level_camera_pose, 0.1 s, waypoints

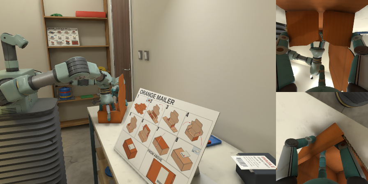R -191 420 1126, 7 100 -7, -27 9 96, 29, tips 0 -27 144, 14 15 150, -16 12 145. L -165 357 1309, -3 35 -94, 87 48 15, 142, tips 0 86 145, 79 -47 141, -65 -38 148. Base. Camera 451, 0 23 97, 100 2 0
R452605532507600493473509596029t500500500i500500500m500500500 L459589577497535406587548515142t500500500i500500500m500500500 B500500500

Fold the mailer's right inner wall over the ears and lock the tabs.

R452605532507600494471508596028t501505498i505499501m499501500 L458589577497534406587547515140t500498501i492506505m498499499
